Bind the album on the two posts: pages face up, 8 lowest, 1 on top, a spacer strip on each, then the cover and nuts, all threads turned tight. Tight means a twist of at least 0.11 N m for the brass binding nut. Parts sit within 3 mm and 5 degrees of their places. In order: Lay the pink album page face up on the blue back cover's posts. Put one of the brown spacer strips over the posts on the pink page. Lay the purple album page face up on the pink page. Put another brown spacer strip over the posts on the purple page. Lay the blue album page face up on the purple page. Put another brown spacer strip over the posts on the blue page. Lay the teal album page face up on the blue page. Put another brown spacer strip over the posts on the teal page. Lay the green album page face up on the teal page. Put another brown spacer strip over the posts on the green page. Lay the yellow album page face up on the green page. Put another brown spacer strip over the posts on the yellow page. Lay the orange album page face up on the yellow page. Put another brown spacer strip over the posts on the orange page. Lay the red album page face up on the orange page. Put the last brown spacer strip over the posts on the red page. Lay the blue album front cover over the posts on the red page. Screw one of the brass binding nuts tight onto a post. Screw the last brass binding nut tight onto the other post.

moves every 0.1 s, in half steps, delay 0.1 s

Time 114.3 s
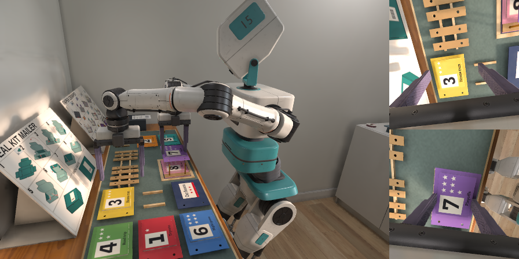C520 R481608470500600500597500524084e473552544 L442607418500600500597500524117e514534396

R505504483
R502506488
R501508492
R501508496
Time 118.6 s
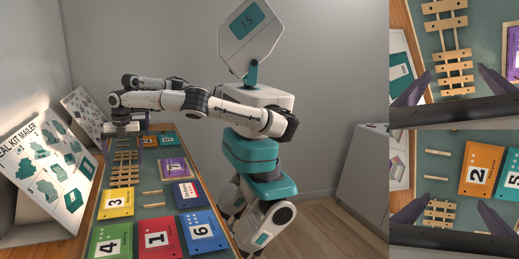C520 R429607510500600500597500524117e474554567 L434615452500600500597500524117e502541421

L500506500
L500514500
L500522502
L500526502
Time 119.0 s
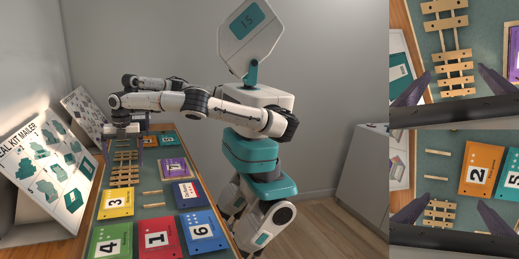C520 R429607510500600500597500524117e474554567 L434617452500600500597500524117e502542421

L500526502
L500522500
L500514500
L500508500
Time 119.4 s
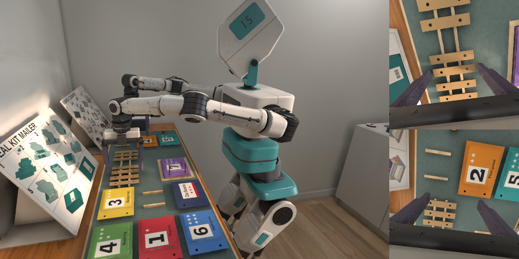C520 R429607510500600500597500524117e474554567 L434622452500600500597500524117e501544421

L500504500
L500502500
hold
L500500500500500502483
hold
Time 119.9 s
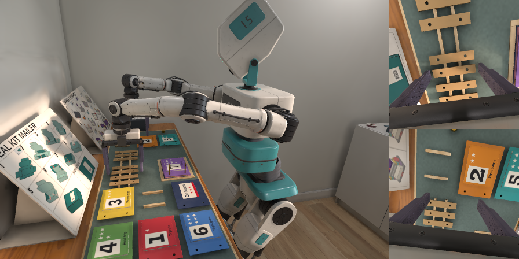C520 R429607510500600500597500524117e474554567 L434623452500600500597500524117e501545421

L500498500500500500500
hold
hold
hold
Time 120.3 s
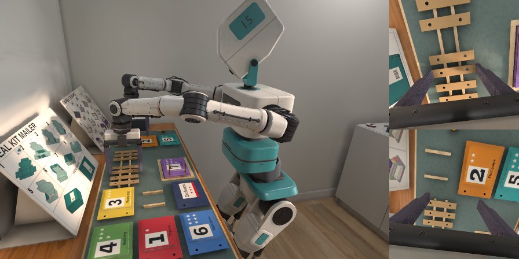C520 R429607510500600500597500524117e474554567 L434622452500600500597500524104e501544420

L500502500500500500494
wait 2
L502490500
L508478503
L527454510
L550436520
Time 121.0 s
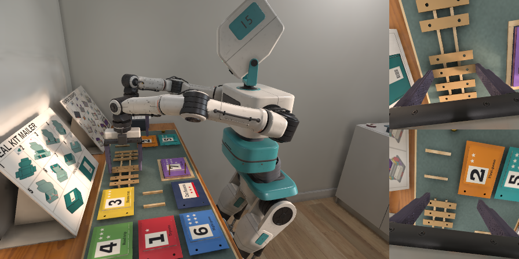C520 R429607510500600500597500524117e474554567 L434620452500600500597500524104e502543420

L572438529
L588454536e535434471
L593474539
L597492537
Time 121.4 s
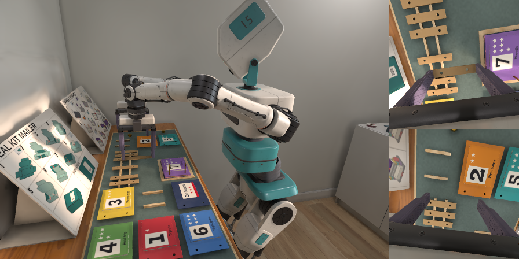C520 R429607509500600500597500524117e474554567 L449608458498600500597502524104e509529413

L597502537
L593504539
L584504535
L570504529
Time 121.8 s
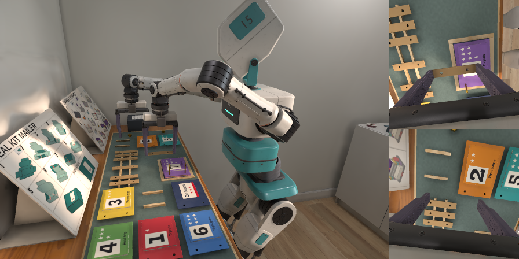C520 R429607509500600500597500524117e474554567 L470607466499600500597501524104e515520409

L546504519
L523502510
hold
L502500500
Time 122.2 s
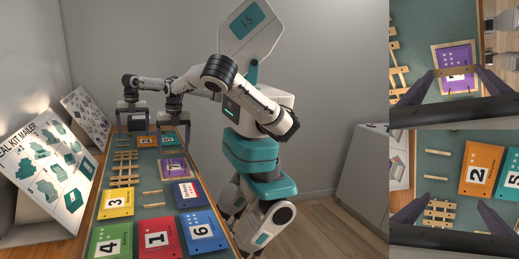C520 R429607510500600500597500524117e474554567 L481608471499600500597501524104e517517409

hold
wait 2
R501500496 L501500494
R500500488 L505500483
R499500469 L511502457
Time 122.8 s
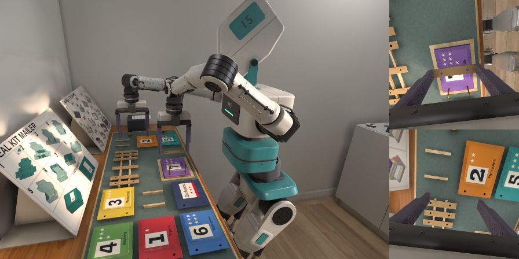C520 R429607509500600500597500524117e474554567 L481608471500600500597500524104e517517408

R495500451 L516502436
R496500435 L519502426
R495502426 L519504430
R493508424 L514506450
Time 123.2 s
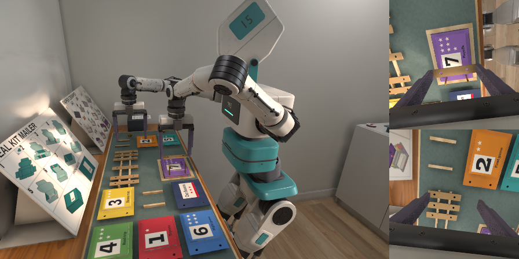C520 R428607499500600500597500524117e473553558 L485608458499600501597501524104e523517397

R493516426 L506504473
R494528434 L502506488
R496534445 L501508494
R497528465 L501508496
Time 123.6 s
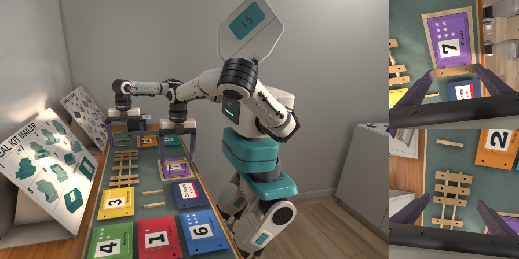C520 R427611483501600500597499524117e473554541 L486609451500600500597500524104e527518392

R499514482 L500508498
R499506494 L500514500
L500522502
L500530502
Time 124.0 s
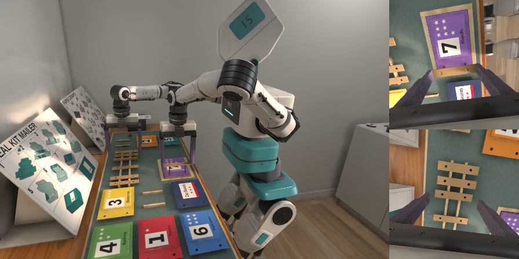C520 R427615478500600500597500524117e474556535 L487612450500600500597500524104e526519391

L500534500
L502532500
L502528500
L500518500
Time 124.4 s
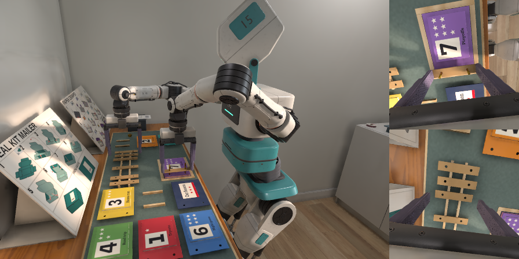C520 R426615478500600500597500524117e474556536 L487619450500600500597500524104e524522392

L498510500500500500510
hold
L500502500
hold
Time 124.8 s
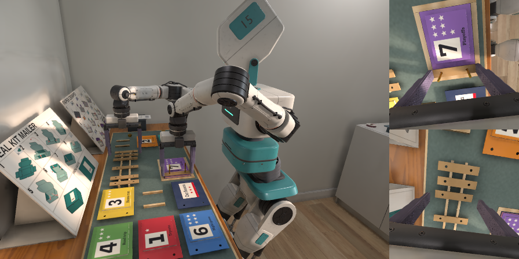C520 R426615478500600500597500524117e474556536 L487622450500600500597500524104e523523392

hold
hold
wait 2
R500506500 L500490500
R500512500 L500476500
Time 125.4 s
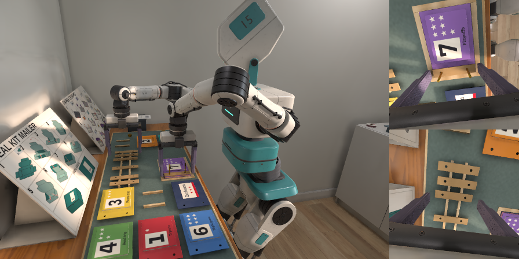C520 R426615478500600500597500524117e474556536 L487622450500600500597500524114e523523392

R500522502 L500454500
R498528502 L500438498500500500481
R498526502 L503444494
R500520500 L505460483
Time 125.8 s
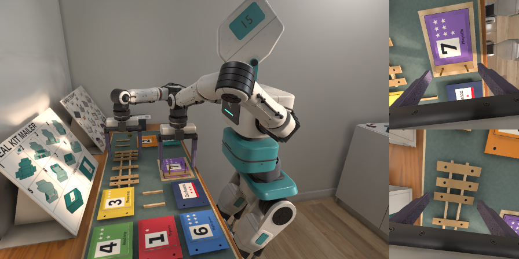C520 R426619478500600500597500524117e474558536 L487612450499600500597500524114e526520391

R500514500 L513480455
R500508500500500500483 L523494427
R500504498 L531500404e569514436
L533500392
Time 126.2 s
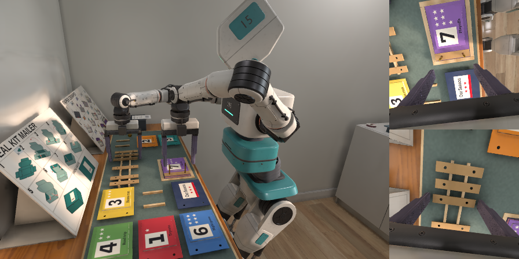C520 R426622479500600500597500524117e474560536 L490607441499600500597500524095e534520383

L535500388
L536502386
L536506386e582568440
L535510388e579586445
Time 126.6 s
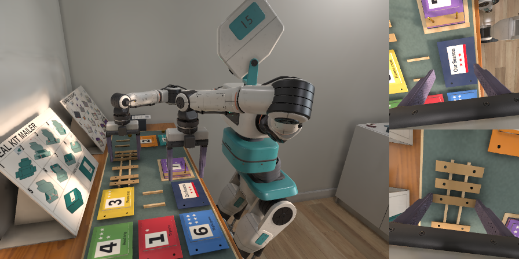C520 R426623478500600500597500524104e474560536 L496607419499600501597501524095e554528367

R500500500500500500494 L536518386e579588458
L536524386e577580471
L532524398e565566484
L525522415
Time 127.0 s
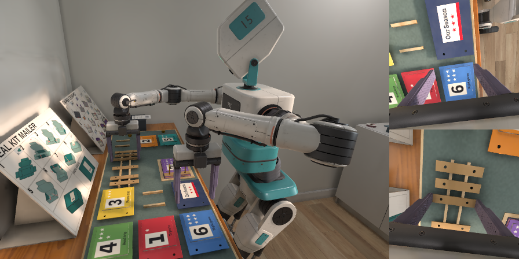C520 R426623478500600500597500524105e474560536 L504610395499600501597500524095e573547357

L515514442
L509508469
hold
hold
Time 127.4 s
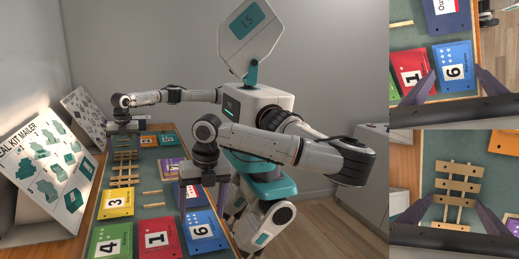C520 R426623478500600500597500524105e474560536 L509614379499600501597500524095e581554356

hold
hold
L500506498
L500514498
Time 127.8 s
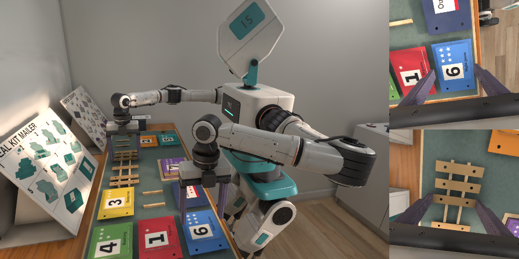C520 R426623478500600500597500524105e474560536 L509614378500600500597500524095e581554356

L502522500
L502526500
L500526500
L500522500498500500500
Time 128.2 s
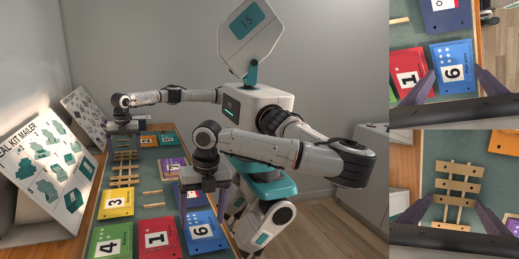C520 R426623478500600500597500524105e474560536 L509618378500600500597500524095e581556356

L500514500
L500508500
hold
L500502500
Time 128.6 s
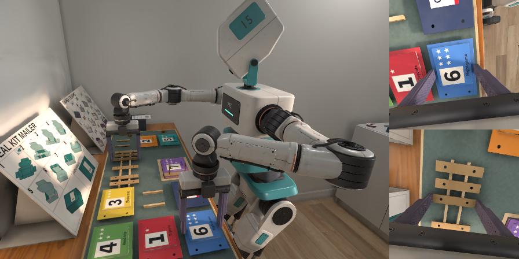C520 R426623478500600500597500524105e474560536 L509622378500600499597500524095e581556356

L500500500500500500484
hold
hold
hold
hold
